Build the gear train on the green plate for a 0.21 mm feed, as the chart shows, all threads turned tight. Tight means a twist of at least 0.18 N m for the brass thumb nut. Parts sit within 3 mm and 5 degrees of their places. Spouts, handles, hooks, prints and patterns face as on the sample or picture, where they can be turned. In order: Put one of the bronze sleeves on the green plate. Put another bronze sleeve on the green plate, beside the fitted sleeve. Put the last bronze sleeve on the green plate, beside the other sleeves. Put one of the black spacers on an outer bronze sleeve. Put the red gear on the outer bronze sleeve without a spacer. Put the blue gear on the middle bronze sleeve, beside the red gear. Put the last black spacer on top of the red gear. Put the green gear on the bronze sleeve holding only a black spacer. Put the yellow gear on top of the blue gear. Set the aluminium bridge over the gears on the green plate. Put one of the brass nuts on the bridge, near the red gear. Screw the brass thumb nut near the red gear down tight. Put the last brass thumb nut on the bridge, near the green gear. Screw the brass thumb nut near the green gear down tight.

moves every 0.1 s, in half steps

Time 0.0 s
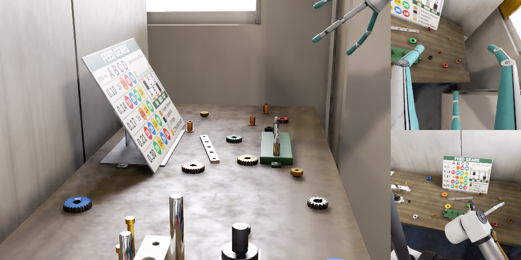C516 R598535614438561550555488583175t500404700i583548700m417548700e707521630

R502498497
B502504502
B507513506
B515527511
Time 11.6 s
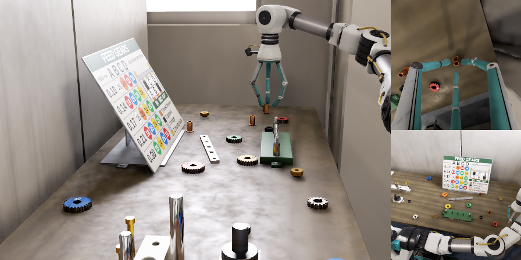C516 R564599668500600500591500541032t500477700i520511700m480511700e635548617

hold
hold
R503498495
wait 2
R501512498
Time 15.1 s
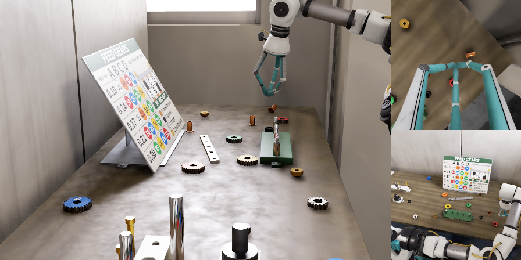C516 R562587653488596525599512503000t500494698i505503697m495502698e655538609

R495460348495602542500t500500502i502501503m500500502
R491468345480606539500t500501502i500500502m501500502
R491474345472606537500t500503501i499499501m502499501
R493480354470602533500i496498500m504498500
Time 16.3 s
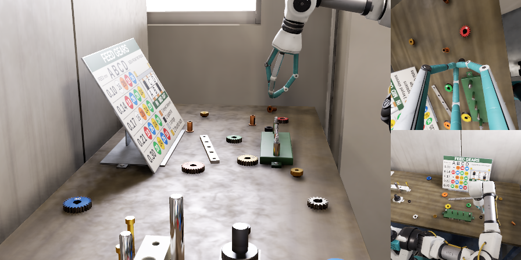C516 R559580614481595526553532421000t500496700i505504700m495504700e661527601

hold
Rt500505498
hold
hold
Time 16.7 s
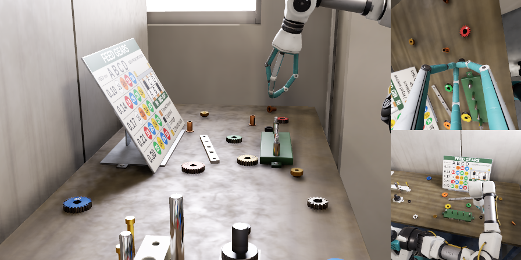C516 R559580614481595526553532421000t500495700i505504700m495503700e661527601

hold
R505498508503500502500
R508498521507500504500t500500498i498499498m502499498
R513500551512500507500t500488499i508504499m491505499
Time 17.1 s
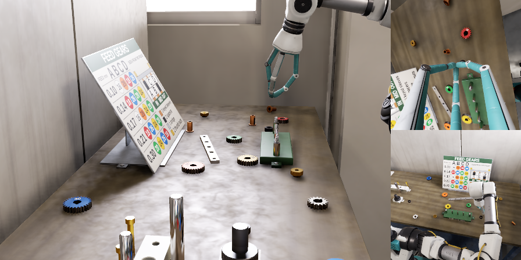C516 R560580617480594528552535422000t500494699i506504699m495504699e662527601

R516500579513500506500t500479500i516509500m483510500
R521502613506500502500t500480501i517509501m483510501
R522504637499502494500t500489500
R523510654491502487500t500497500
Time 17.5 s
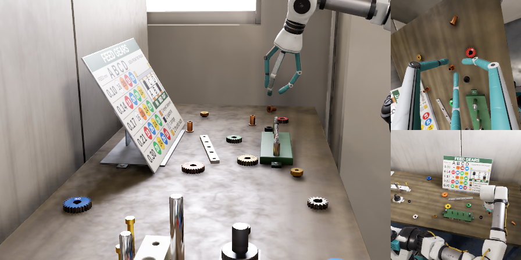C516 R563581637480593530552536423040t500473699i523513700m477514700e665531601

R523514659486502484500m499500500
R522518656481500481500t500501500
R522522649475500480500
R519526620472500480500e391528545
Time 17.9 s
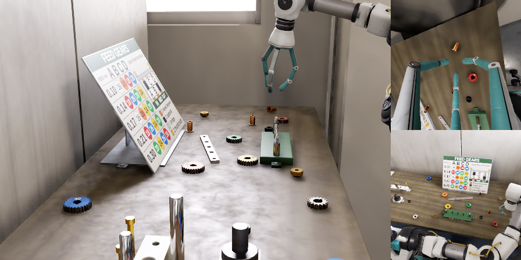C516 R568585663491598517555519419040t500473699i523513700m477514700e654534608

R513528588471502482500e392532540
R509528560474502486500
R507528538480502490500
R506526520487500494500
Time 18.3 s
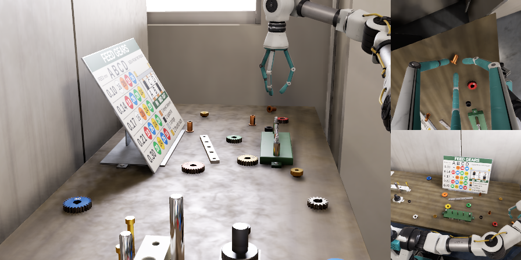C516 R569591673499600501556502417040t500474699i523513700m477514700e638537613

R503516507
hold
hold
hold
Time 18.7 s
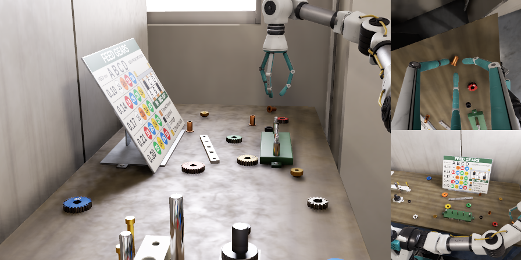C516 R569592674500600500556500417040t500474699i523513700m477514700e635538614

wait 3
R502498497
hold
hold
R502498497500502500500i499500500m501499500
R500502496500508500500t500501500i498499500
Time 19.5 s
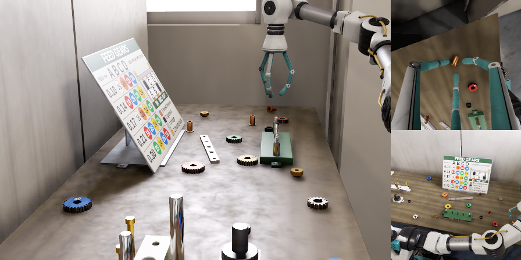C516 R569592674500600500555500417040t500474699i523513700m477513700e635538614

R499508494500520500500t500505499i493496498m507496498
R496520491500540500500t500502500i498499500m502499500
R495530490500556500500t500502500i498499500m503499500
R493532489500558500500t500505499i493496499m506496499
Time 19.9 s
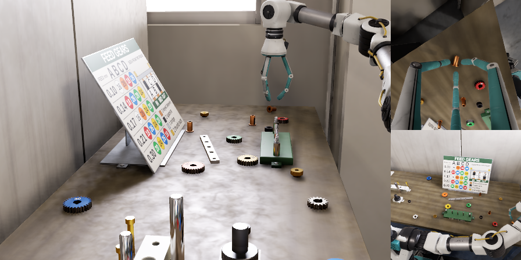C516 R568596673500600500534500406032t500477699i519511699m481511699e635539614

R495528490500548500500t500501500i499499500m501499500
R498528492500530500500i501501500m499501500
R502532494t500498501
R502534497
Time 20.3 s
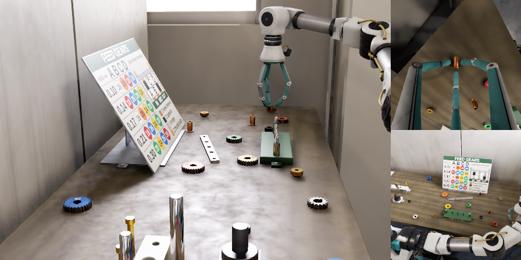C516 R567602673500600500517500401030t500478699i518511699m482511699e636541615

R503532495
R503522495
R503516495
hold
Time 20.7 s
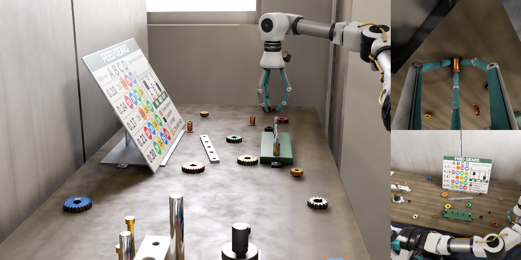C516 R567606673500600500517500401031t500478699i519511699m481511699e637544615

hold
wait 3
Rt500505500i497498500m503498500
hold
Rt500505500i497498500
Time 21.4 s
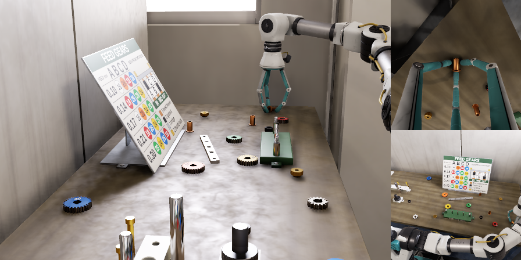C516 R567606673500600500517500401025t500481699i517510699m484510699e637544615

Rt500505500i497498500m503498500
Rt500505500i497498500m503498500
Rt500505500i497498500m503498500
Rt500501500i501500500m503498500
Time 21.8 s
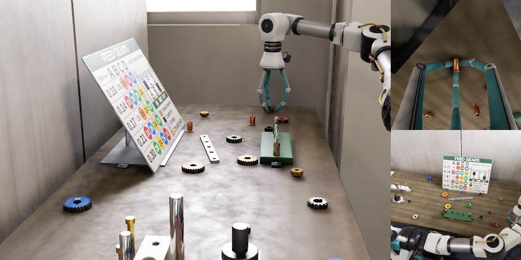C516 R567606673500600500517500401018t500486700i514508699m486508699e637544615

Rt500501500i499500500m500499500
Rt500505498i494496498m505497498
Rt500509497i488493496m510494496
Rt500511496i486491495m513493495
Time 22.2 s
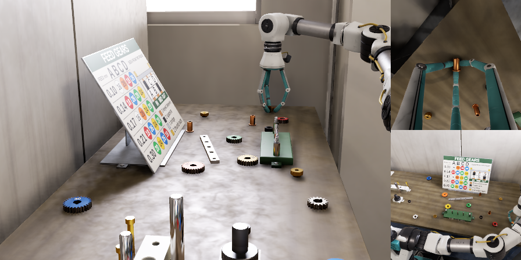C516 R567606673500600500517500401015t500487699i513508699m488507699e637544615

hold
R502494497m510494496
R502482497
R503474495500502500500t500508497i490493496m508496497
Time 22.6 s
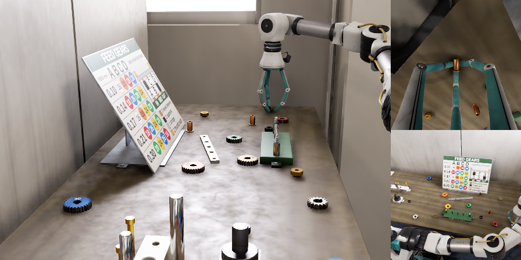C516 R567606672500600500517500401012t500488698i512508699m491506697e637544615

R505472492500508500500t500506498i493493497m503499499
R510478485500522500500i492492497
R513486475502544501500t500507498e513506501
R519492462502566501500i492491496m503498499
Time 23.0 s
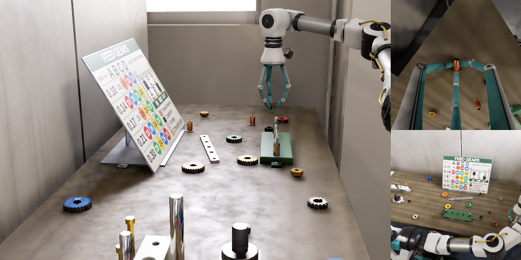C516 R568602671500600500506500400012t500488698i512508699m491506697e638542614

R522494450500586500500i491490496
R525496449500590500500
R522496455498580499500t500509497i490490495m505497499
R516502467500558500500t500510496i488489494m506496498
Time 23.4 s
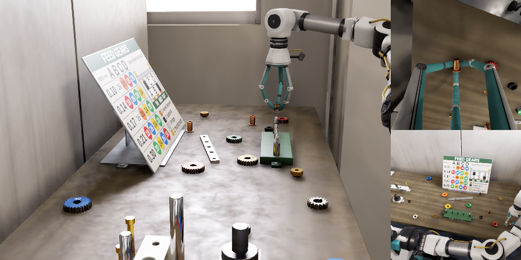C516 R572602663500600500457501410012t500488699i513508699m491506697e646540612

R508508479498534499500m506497498
R504514490500516500500t500510497i489488495
R503520495
R502518497
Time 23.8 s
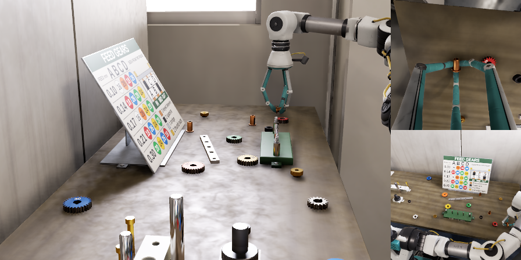C516 R572605661501600500444500417011t500488699i513507699m492506697e648540612

hold
Ri488489494m504497499
hold
hold
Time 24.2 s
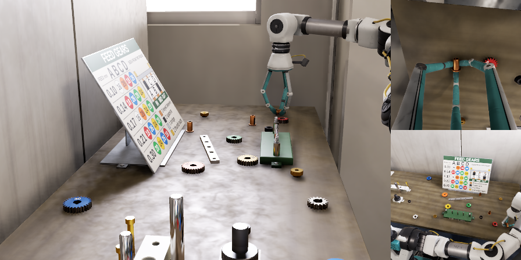C516 R572606661500600500444500417011t500487699i513507699m492505697e648540612

Rt500505499i494494498m502499500
Rt500501500i500500501m501500500
Rt500499500i501501500m499501500
Rt500499500i501501500m498501500
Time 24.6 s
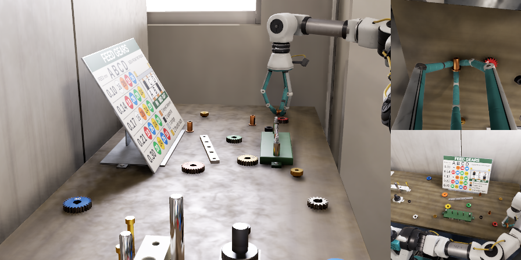C516 R572606661500600500444500417014t500486699i515508700m492506697e648540612

Rt500498499i501501499m497501500
Rt500497499i502501499m497502500
Rt500494500i504502500m493504501
Rm493504502
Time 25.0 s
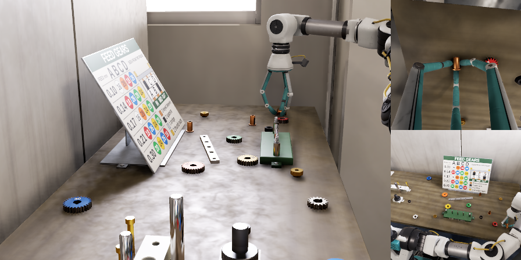C516 R572606661501600500444500417021t500482698i517509699m488508697e648540612

Rt500496501m494503502
Ri501501500
R501492498m498500500
R502484497m499500500
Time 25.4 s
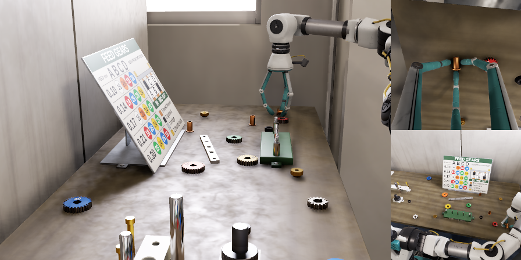C516 R572606661500600500444500417030t500478699i519511699m482511699e648540612

R502472497
R502460497
R501456498
R501460498
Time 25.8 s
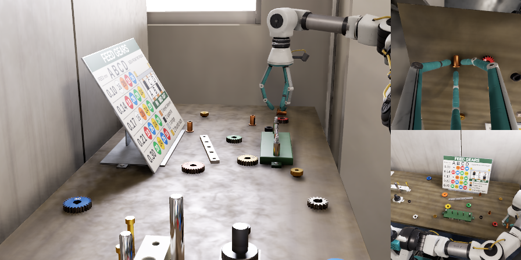C516 R572601661500600500444500417030t500478699i519511699m482511699e647538611

R502472497
hold
R502492497
hold
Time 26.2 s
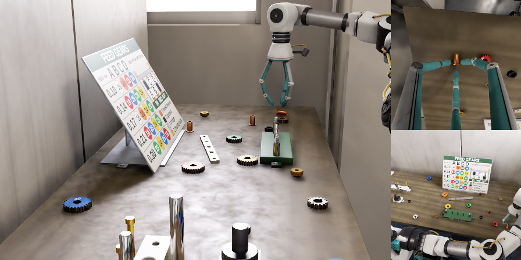C516 R572598661500600500444500417030t500478699i519511699m482511699e647537611

hold
hold
R509496496501500510500t500502500i497499500m502499500
R515496495502500523500t500507498i492496498m507496498
R525490494503500540500t500502500i498499500m501499500e592518478
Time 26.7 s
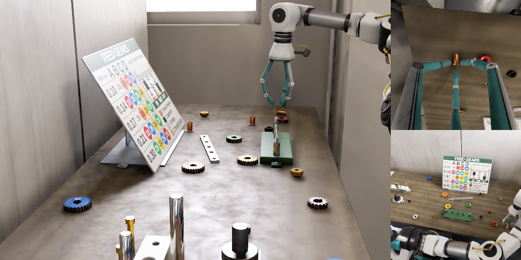C516 R573598661496600500444498417024t500481699i516509699m484509698e651538610

R532486494504500554500t500498501i502501501m498501501e619506457
R535484494503502559500t500496501e624512450
R534484495503502559500e615532452
R527494495503502556500e603560461
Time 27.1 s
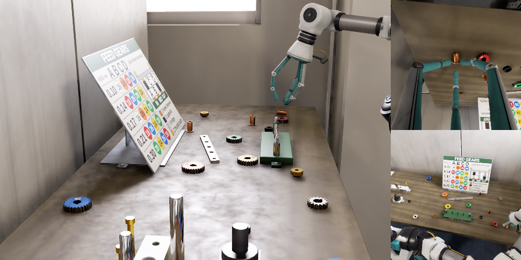C516 R576595661464593503447482417028t500479699i518510700m482510699e672539602

R518510497504500557500e597586466
R514522497504500554500
R509524496503500547500
R505528496500500533500
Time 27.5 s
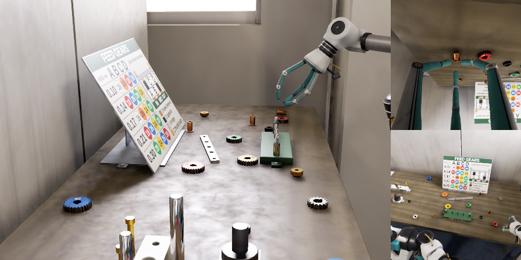C516 R577597661436577505454468417028t500479699i518510700m482510699e688553595

R502534497501500517500
R502534497
R502528497
R502520497
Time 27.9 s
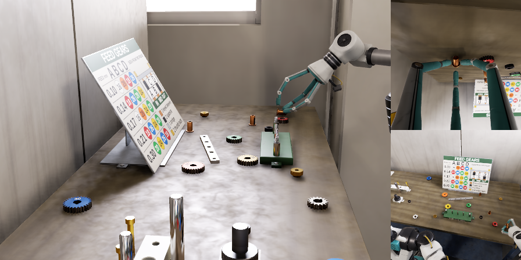C516 R576602661431572506457465417028t500479699i518510700m482510699e691559593

R502514497
R503510499
hold
hold
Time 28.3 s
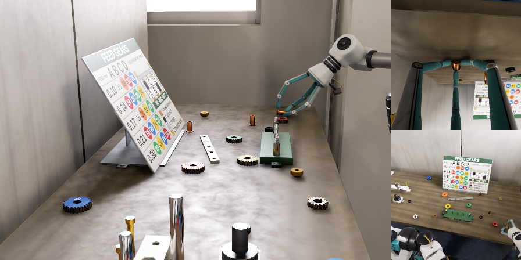C516 R577605661431572506457465417028t500479699i518510700m482510699e691560593

hold
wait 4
R499498497
Rt500499501
hold
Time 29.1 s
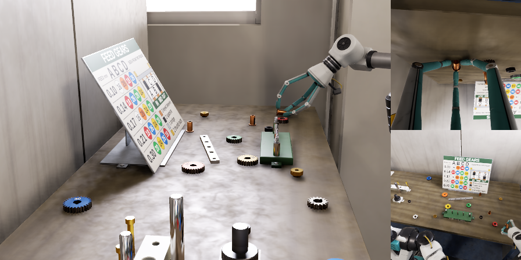C516 R576605661431572506457465417028t500479700i518510700m482510699e691560593

R501498498
hold
Rt500499500
hold
R501496498
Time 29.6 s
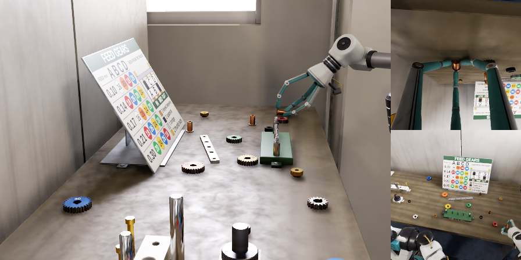C516 R576605661431572506457465417028t500480700i518510700m482510699e691560594

Rt500498500
hold
hold
hold
Rt500504501i497498501m496502500
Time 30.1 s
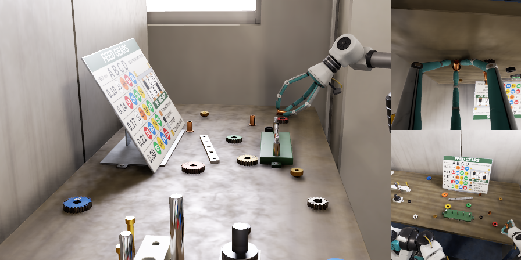C516 R576605661431572506457465417029t500478700i518510700m482510699e691560594

Rt500502501m497502500
Rt500502501m498501500
Rt500503501i496498500
Ri495497500
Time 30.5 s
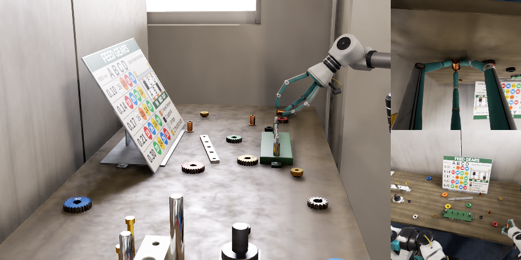C516 R576605661431572506457465417025t500482701i514508701m479512700e691560594

Rt500504500
Rt500506499i495497499
Rt500507498i494496498
Rt500508498i493495498
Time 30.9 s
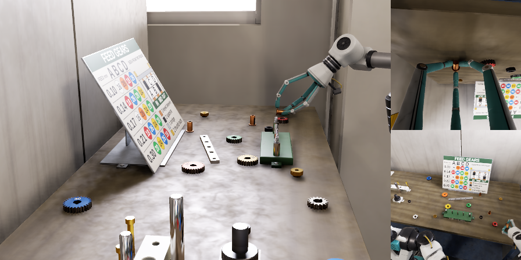C516 R576605661431572506457465417022t500486701i511509701m479512700e691560594

Rt500508497i494493497
Rt500508498i496491498
hold
hold
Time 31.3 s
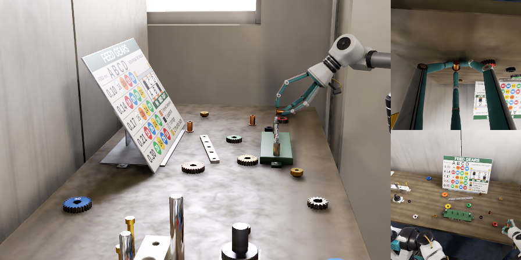C516 R576605661431572506457465417022t500487701i512509702m479512700e691560594

R499490497500500496500
R499482497499500490500
R498476496498500485500
R497476498498500477500
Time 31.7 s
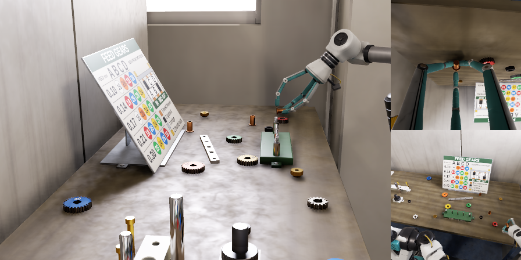C516 R576603661435576505455467417022t500487701i513508702m479512700e689556595

R491478499497500463500e433442538
R484480499496500446500e401428551
R481484497495498437500e382438560
R481488497496500439500e377452557
